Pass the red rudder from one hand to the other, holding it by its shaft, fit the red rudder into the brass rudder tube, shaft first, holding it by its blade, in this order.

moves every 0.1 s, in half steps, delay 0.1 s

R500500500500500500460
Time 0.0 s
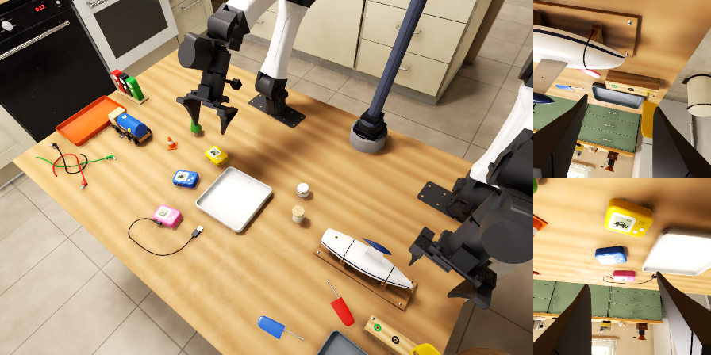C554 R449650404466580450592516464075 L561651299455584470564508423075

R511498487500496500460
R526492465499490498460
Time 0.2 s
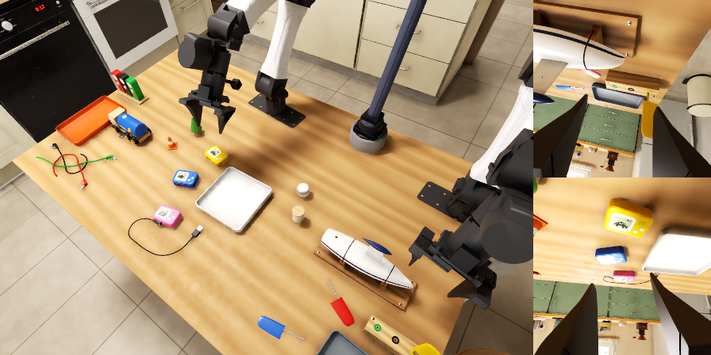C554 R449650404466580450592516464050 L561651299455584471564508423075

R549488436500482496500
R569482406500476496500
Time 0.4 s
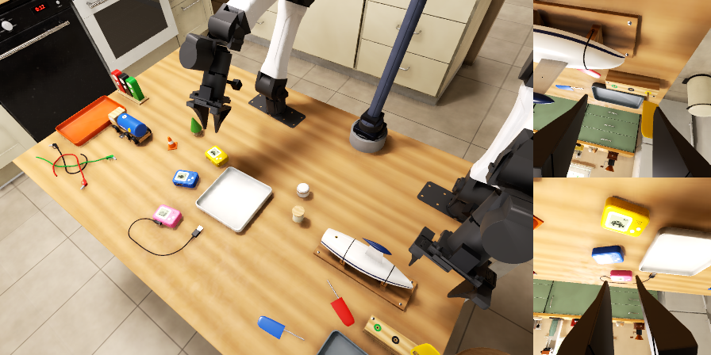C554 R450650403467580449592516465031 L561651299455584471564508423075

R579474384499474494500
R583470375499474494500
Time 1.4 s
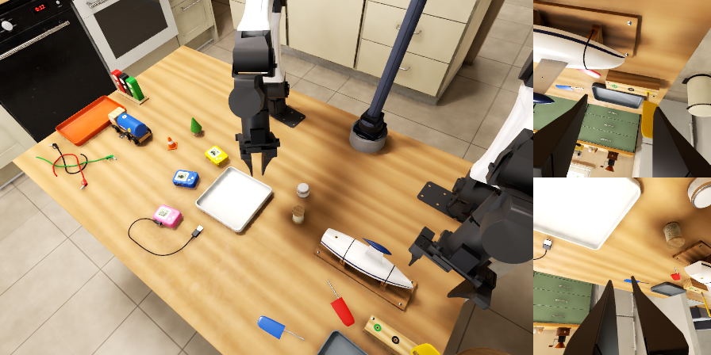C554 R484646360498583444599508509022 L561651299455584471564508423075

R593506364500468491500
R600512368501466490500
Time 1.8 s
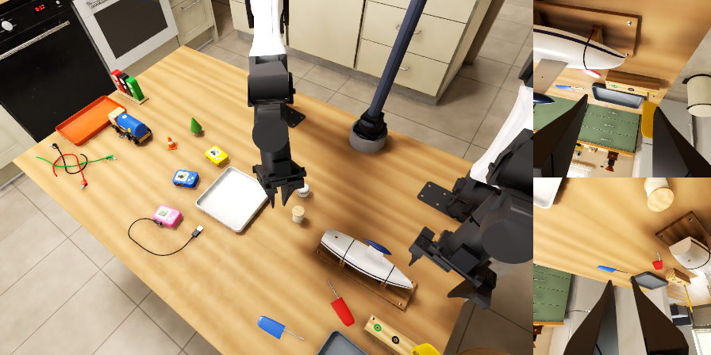C554 R496646339507581442597506522022 L561651299455584471564508423075

R605550392510460494500
R603566402512458493500
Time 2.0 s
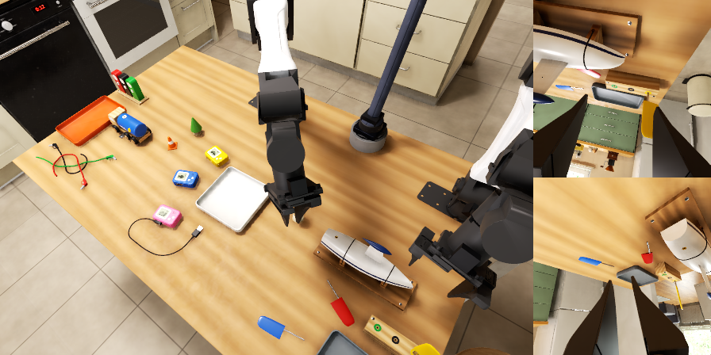C554 R504647326515580442595505531022 L561651299455584471564508423075

R595582416513460495500
R584596434516462496500
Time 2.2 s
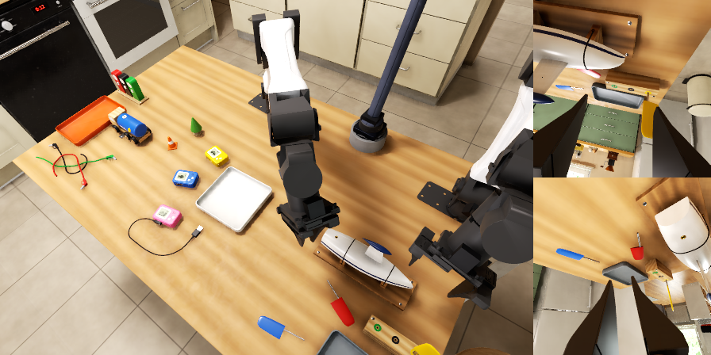C554 R511650317520580443592504539022 L561651299455584471564508423075

R565598456517466497500
R546592476515472498500
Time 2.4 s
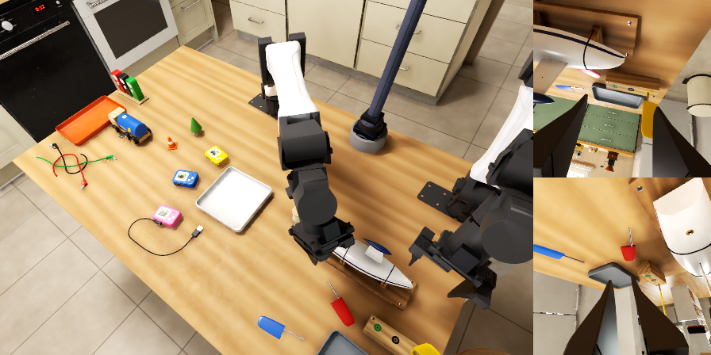C554 R517655310525580446589503545022 L561651299455584471564508423075

R528572496
hold
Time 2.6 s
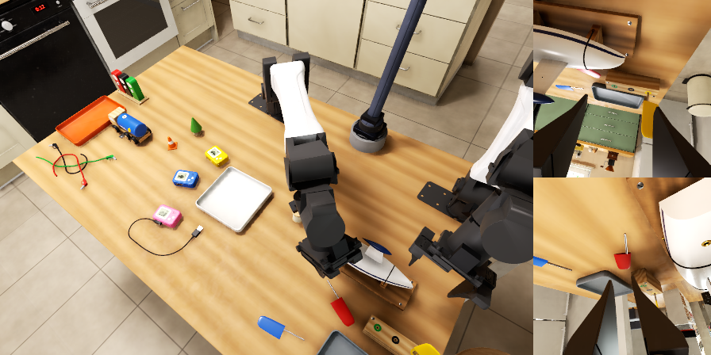C554 R520661307528581449587501550022 L561651299455584471564508423075

hold
R513514502
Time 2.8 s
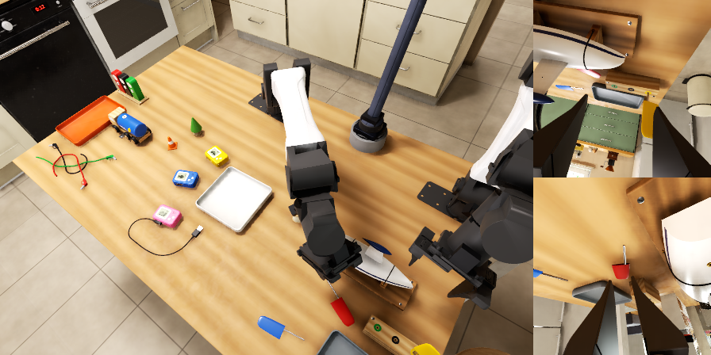C554 R520664308529583451586500551022 L561651299455584471564508423075

R513514502503492498500
R518522492502492496500
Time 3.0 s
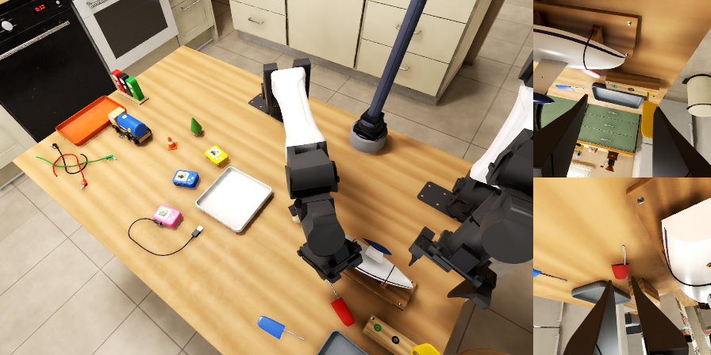C554 R520664308529582452585500552022 L561651299455584471564508423075

R530534476499490494500
R537554468498490492500
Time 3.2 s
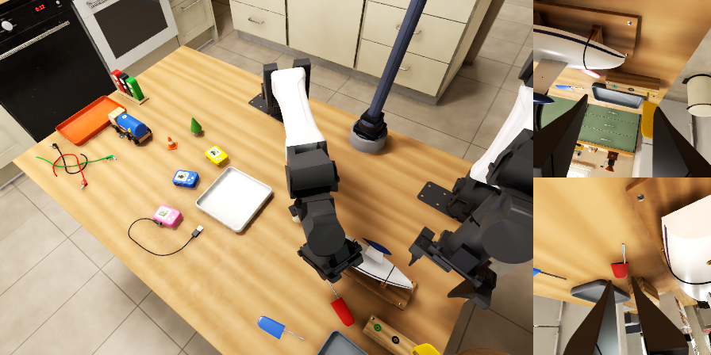C554 R520664307530582451585500553022 L561651299455584471564508423075

R538576469501490493500
R535582476
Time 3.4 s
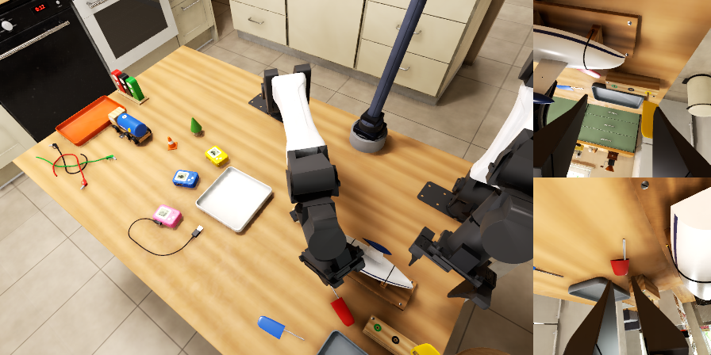C554 R521666305531581450585500553022 L561651299455584471564508423075

R529570479
R523554484498494497500
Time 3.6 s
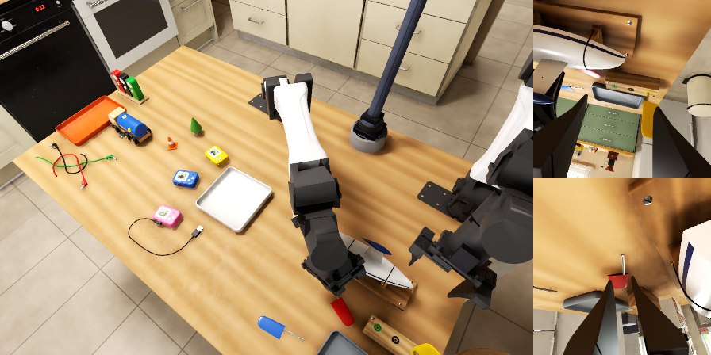C554 R523672304532582453584498554022 L561651299455584471564508423075

R518542492498494497500
R514548501502494496500
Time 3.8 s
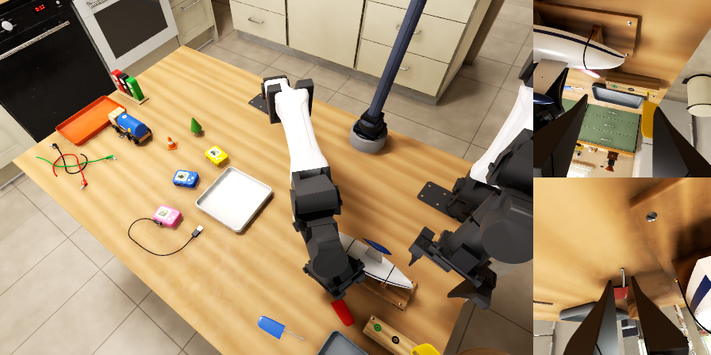C554 R523675304533582453584497554022 L561651299455584471564508423075

R513566518511494499500
R511568524515496498500
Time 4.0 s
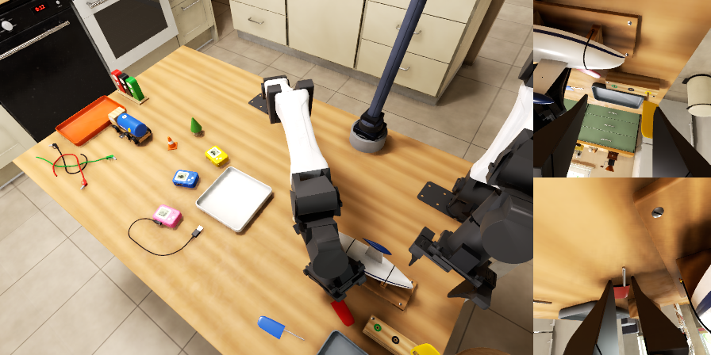C554 R524675303533581452584498554022 L561651299455584471564508423075

R510568526
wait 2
R509568525515496498479
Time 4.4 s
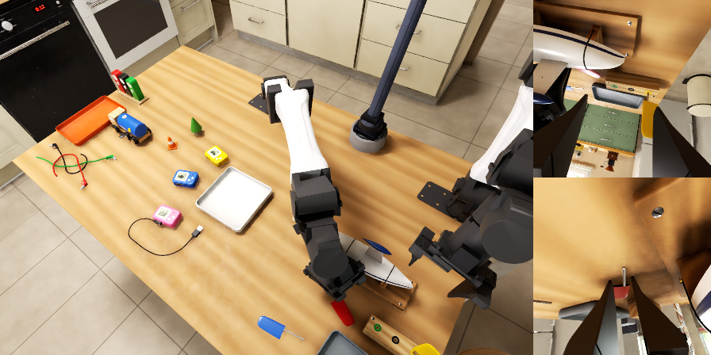C554 R524675303533581452584498554021 L561651299455584471564508423075

hold
hold
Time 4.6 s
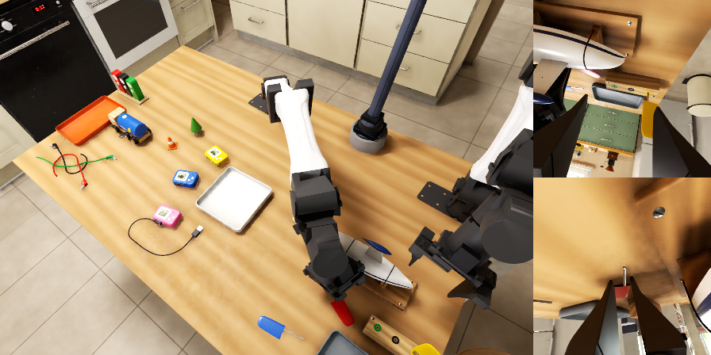C554 R523675303533581452584498554008 L561651299455584471564508423075

hold
hold
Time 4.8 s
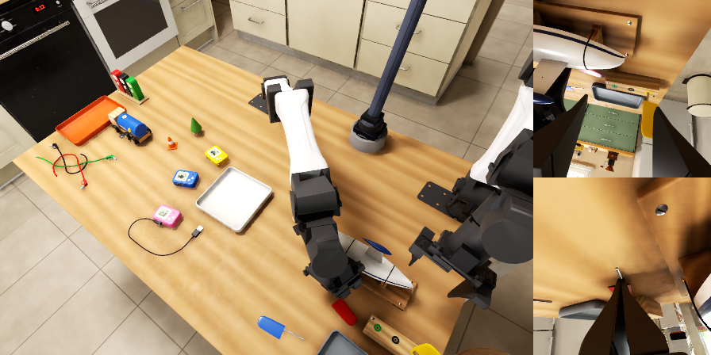C554 R524675303533581452584498555001 L561651299455584471564508423075

hold
R509542527514496497500 L496482500509500504460
R507514524512498493500 L492460502518502508500
R505474525507500484500 L483430507533502514500
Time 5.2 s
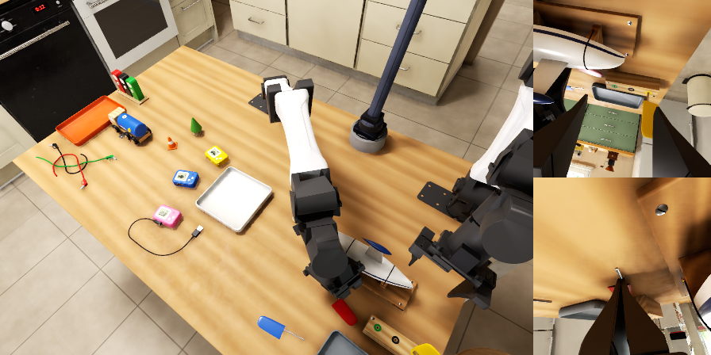C554 R524675303533581452584498555001 L561651299455584470564508423075

R503434526502504476500 L474402510546504520500
R503394533495506466500 L464392522558506522500
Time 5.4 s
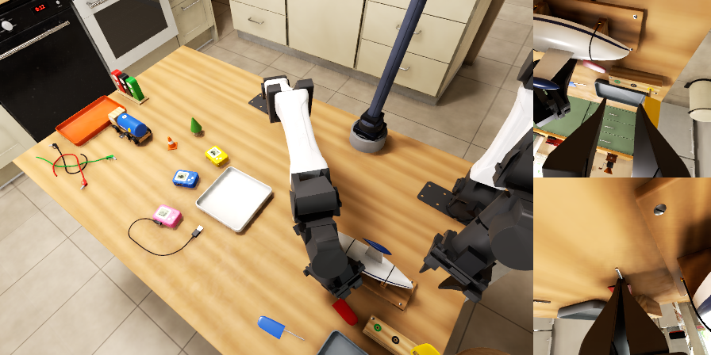C554 R523675303535581452584497555001 L559646298452584475564514425035

R498356533484510459500 L457398538571506524500
R492328527469512453500 L452416553580506524500
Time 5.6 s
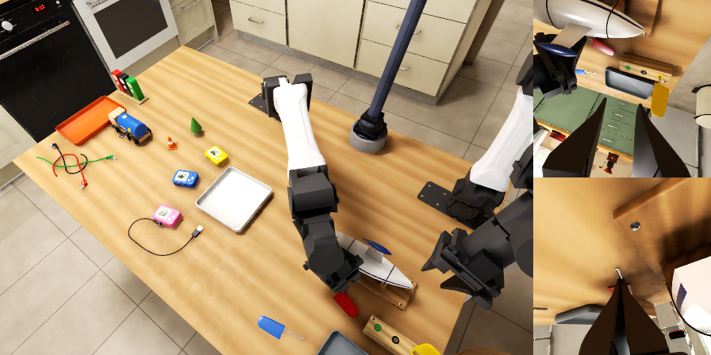C554 R523673307538581455584490553001 L556637296447583482562524426035

R490314519457512448500 L445432561587504524500
R491320521452508447500 L436448566590500525500
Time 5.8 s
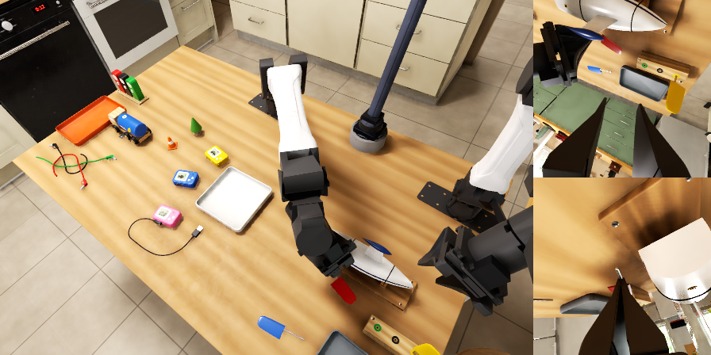C554 R522668311542578454584485551001 L553632296443582492560534428035

R495342528453504446500 L430456563590496525500
R497368536457500448500 L427464558587492524500
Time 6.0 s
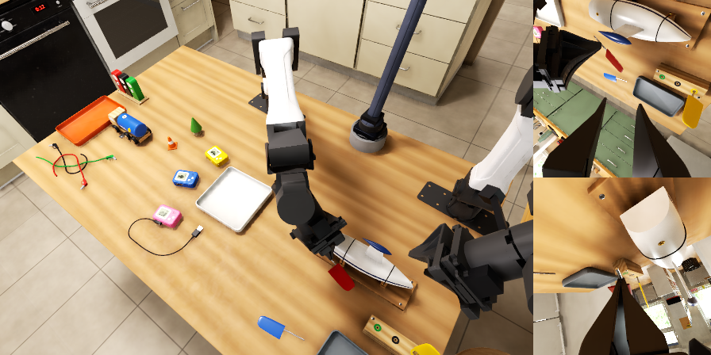C554 R520653314549566443584480550001 L548628299438578511556553437035

R501388538460498454500 L428470552579492522500
R504404535464496461500 L434478546566492520500
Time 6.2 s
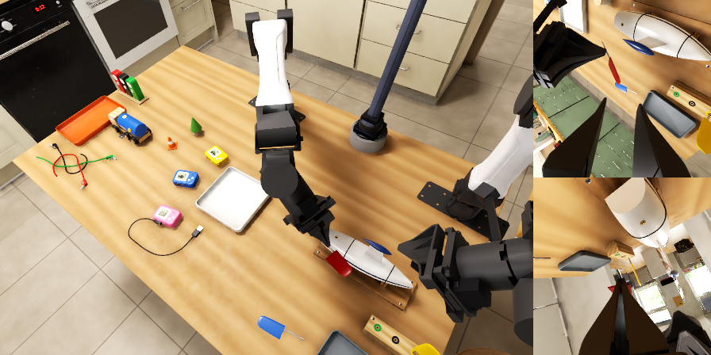C554 R519647318555556438583475551001 L543627302434572524554567449035

R506414527468494468500 L443484541553494516500
R506424515 L458486531537494513500
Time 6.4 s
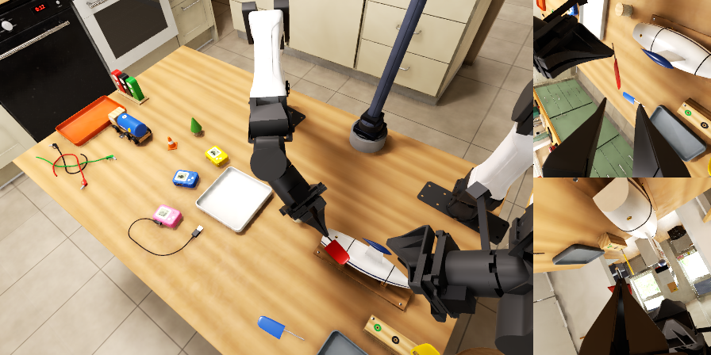C554 R519643321559548435580471552001 L539627305431565533552575459035

R506438506
hold
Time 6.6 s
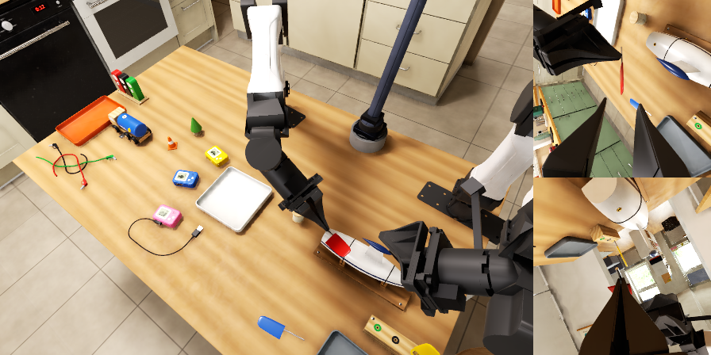C554 R519640322562543434578470554001 L537625307429560536550580466035

hold
L472514495508498507500
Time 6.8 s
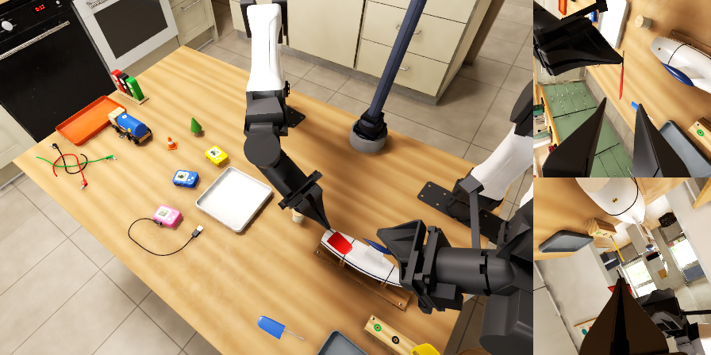C554 R519638322563540433578470555001 L536624308428559538550581469035

L456524488506498510500
L442540491509498511500
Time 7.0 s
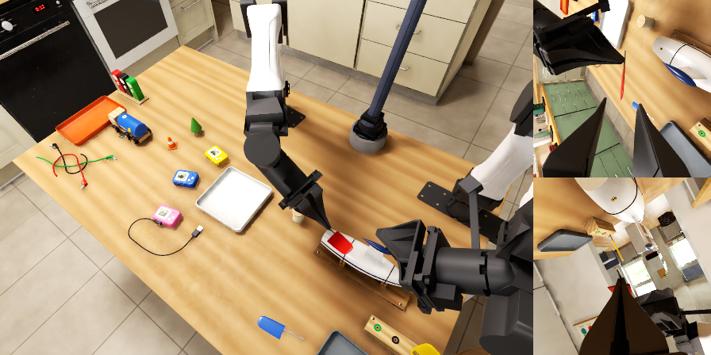C554 R519638322563540433577470556001 L536624308428558538549581469035

L432554497510500510500
L430562505511500507500
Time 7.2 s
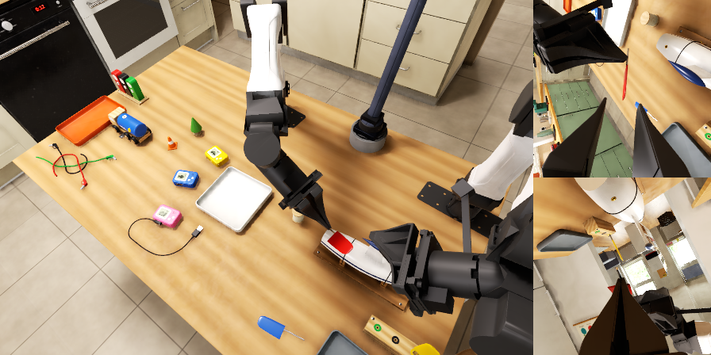C554 R519638322563540433577470556001 L533626308426556538547583470035

L429562508511500507500
L429560513
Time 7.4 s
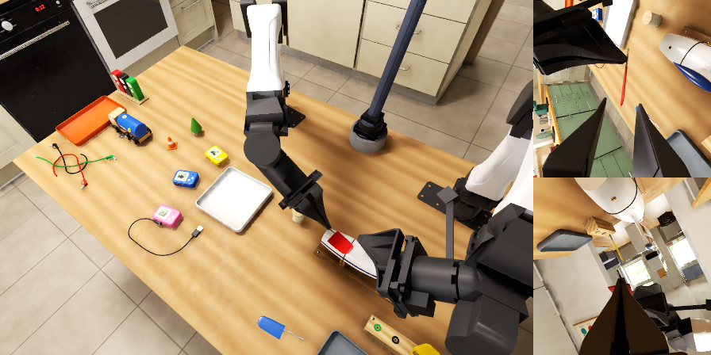C554 R519638322563540433577470556001 L530629308426555539547584471035

L432554518509500504500
L444548523508500502500
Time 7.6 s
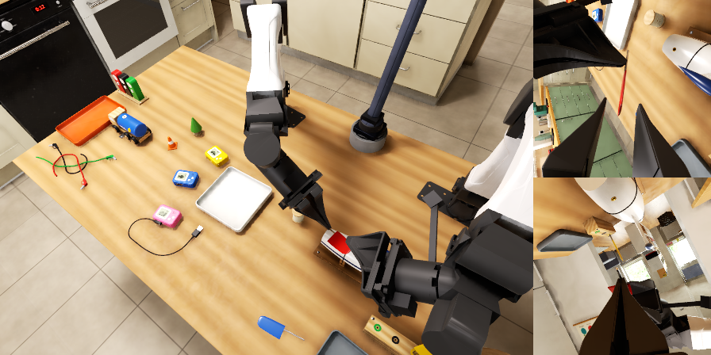C554 R519638322563540433577470556001 L525634310426553541546585473035

L459540525509502500500
L475530517
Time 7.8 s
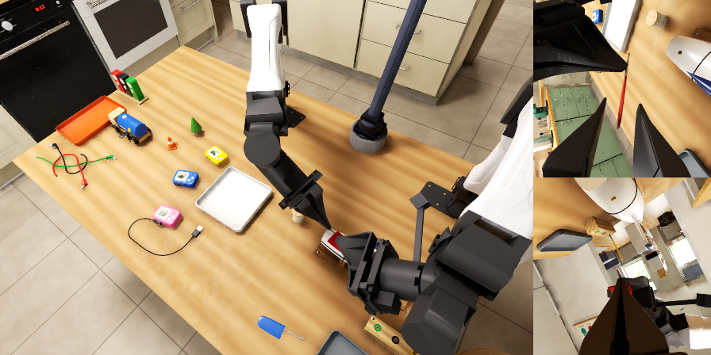C554 R519638322563540433577470556001 L521637312426553542545585473035

L484522509
L490518503506500499500
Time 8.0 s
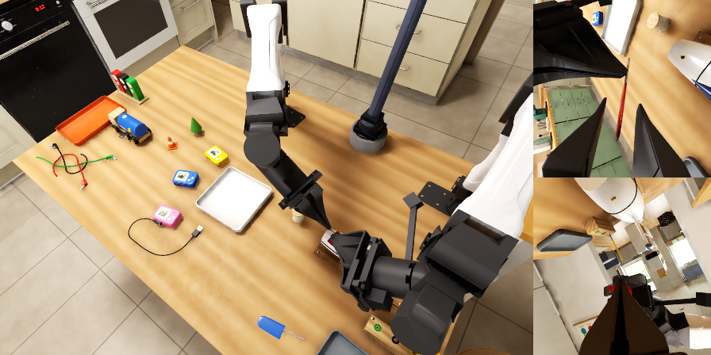C554 R519638322563540433577470556001 L520638313427552543545585474035

hold
hold
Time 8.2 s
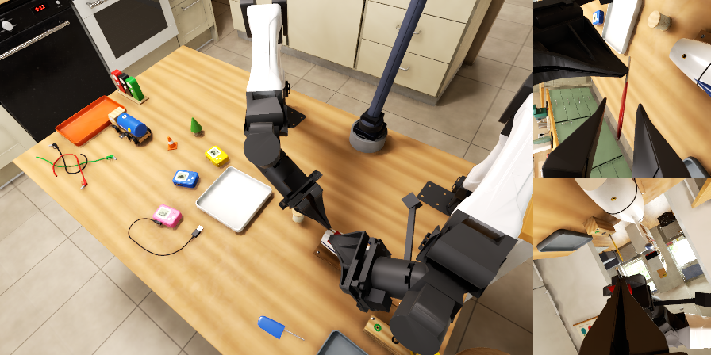C554 R519638322563540433577470556001 L519638313426552543545585474035

L494516506506500499465
hold
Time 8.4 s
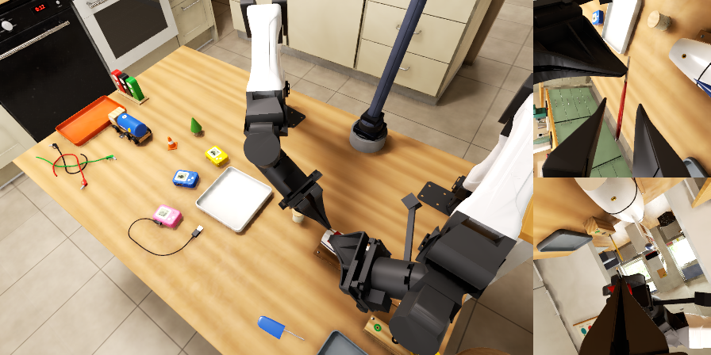C554 R519638322563540433577470556001 L519639313426552543545585474035

hold
hold
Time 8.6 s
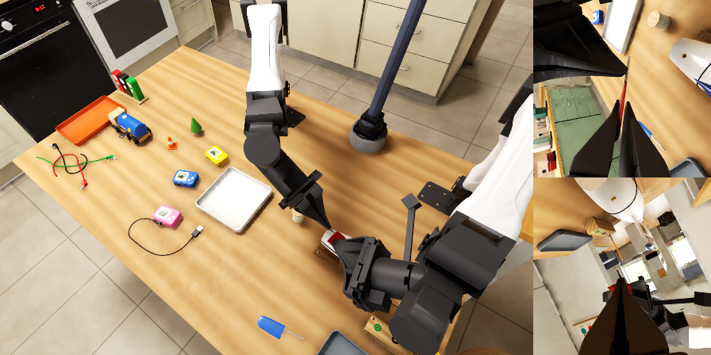C554 R519638322563540434577470556001 L519639313426552543545585474003

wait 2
R498472505493500495529
hold
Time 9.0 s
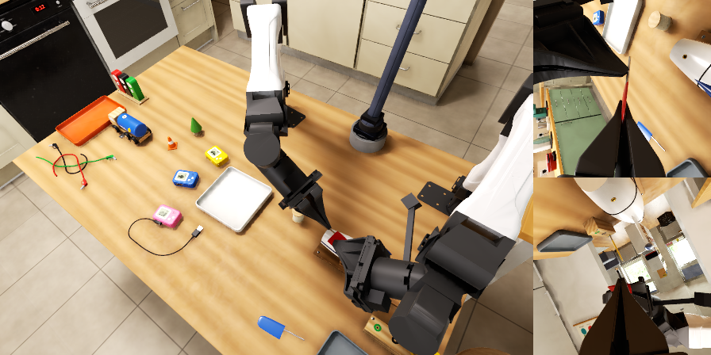C554 R519638322563540434577470556001 L519639313426552543545585474002

hold
hold
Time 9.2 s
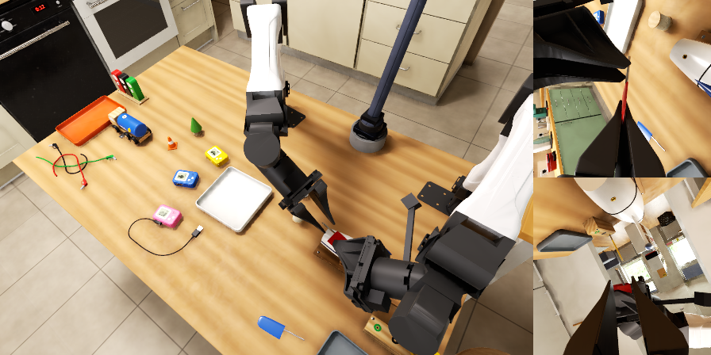C554 R519638322563539433577470556030 L519639313426552543545585475002

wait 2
R490470519495502498500 L499514510492504493500
R480468534497504502500 L503514514476508486500
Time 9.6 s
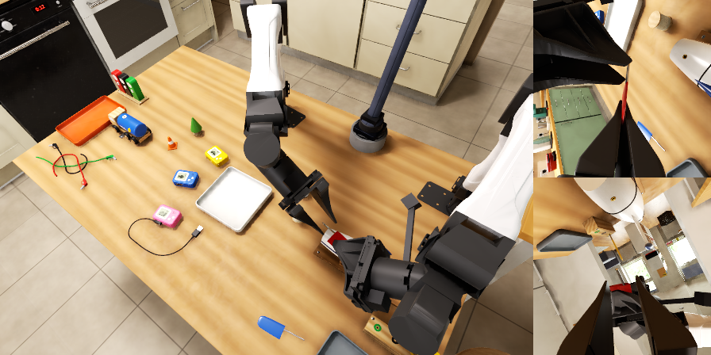C554 R519638322563539433577470556030 L519639313426552543545585475002

R466466554500508509500 L511512519457512476500
R454466565503512517500 L517504522438516471500
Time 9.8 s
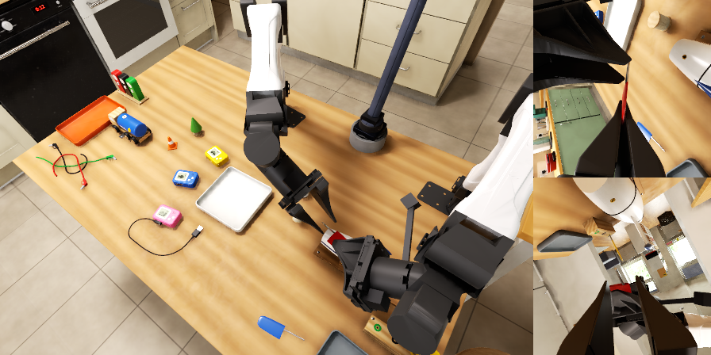C554 R519638323563539433577469555030 L519639314427553543546585473002

R448476571508514523500 L523486521425518473500
R447494569514518529500 L522466518418520477500
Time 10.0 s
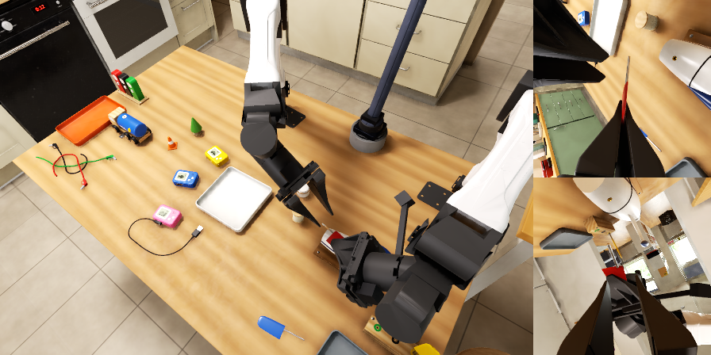C554 R517635326562540432579471554030 L519643316433562541551578464002

R447514565518520531500 L521460513416518481500
R449528561523520533500 L519466510416518478500
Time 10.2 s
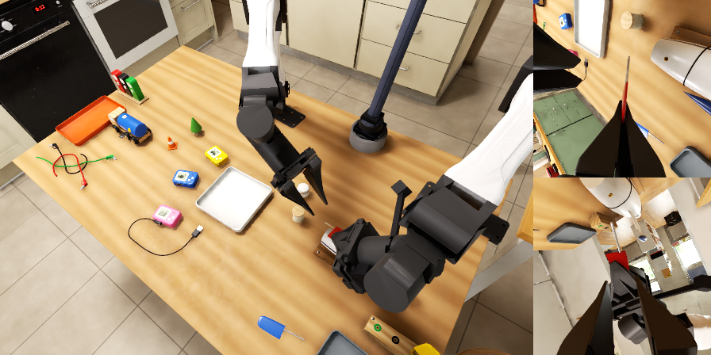C554 R515632330558542430581475552030 L520641319438571533552569449002

R452534557524522535500 L519472505418516477500
R454532553524522535500 L516476500418516477500
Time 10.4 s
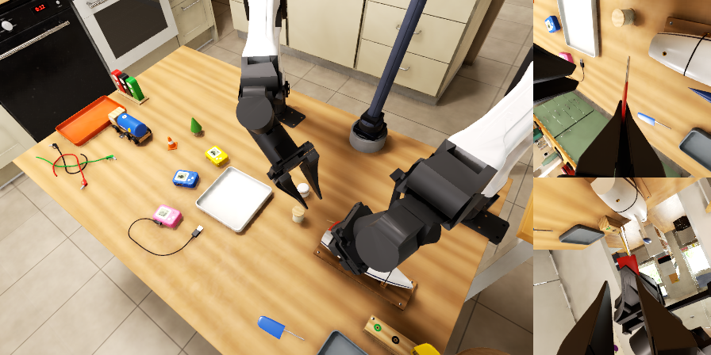C554 R512632333552548429585478548030 L520639321441578522550557435002

R457526550522522536500 L512478493418516482500
R462520547520520535500 L508480491420516485500
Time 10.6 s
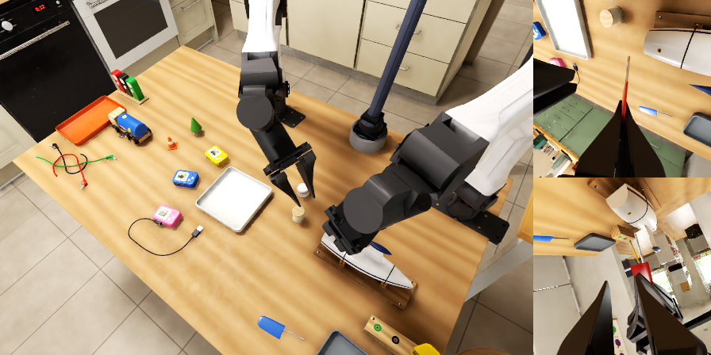C554 R509635335546555430588481543030 L520638323446583512549542424002

R469516543519518533500 L507486492425516490500
R472510539516516532500 L503494494432516493500
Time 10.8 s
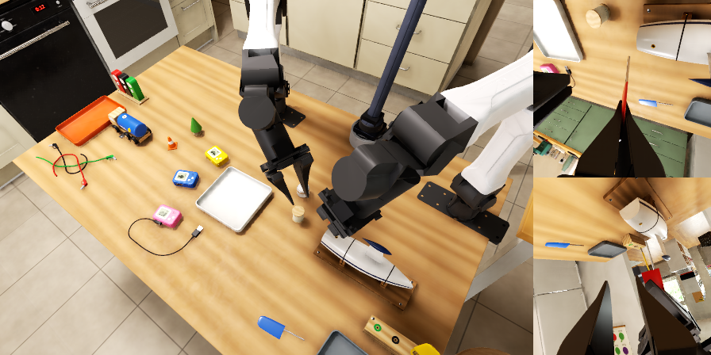C554 R507637337538561431592485537030 L520638324450586500546527416002

R474502531511514528500 L505504497447514496500
R479494523509510525500 L507514501463512496500
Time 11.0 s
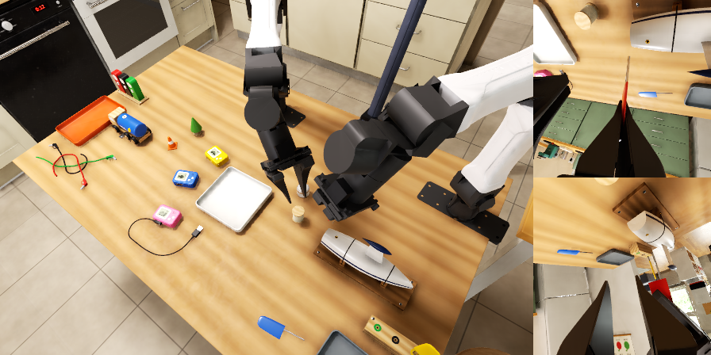C554 R506639339534565432593488534030 L520637325451587493543516411002

R484484516504508519500 L505512497476508498500
R488478511
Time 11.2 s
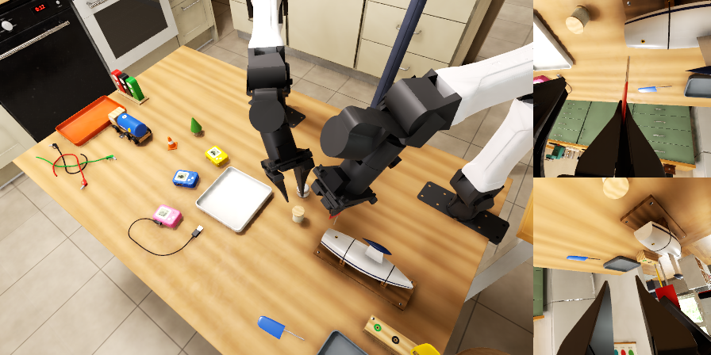C554 R504641341528570434595491531030 L521638327452587485539506408002

hold
hold
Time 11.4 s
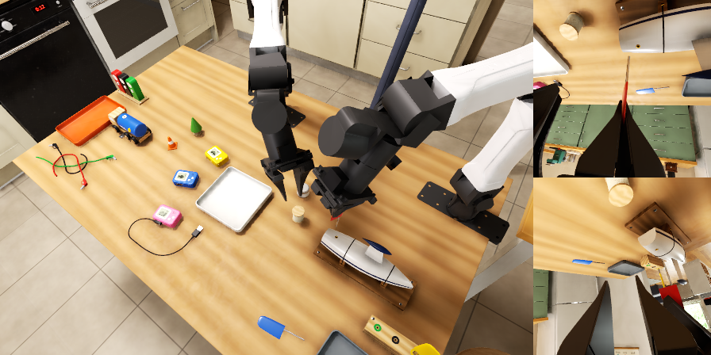C554 R503643342524573436596494529030 L522640327455587482538500408002

L496498493
L495504491491502505500
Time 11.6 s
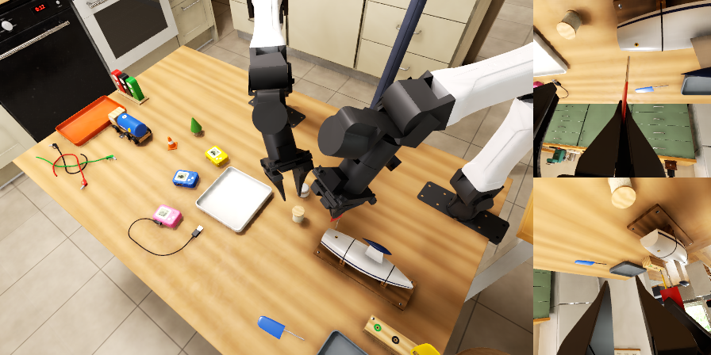C554 R503643342523573436596495528030 L522640326454587481538500408002

L497512486492502502500
L497520483491502500500
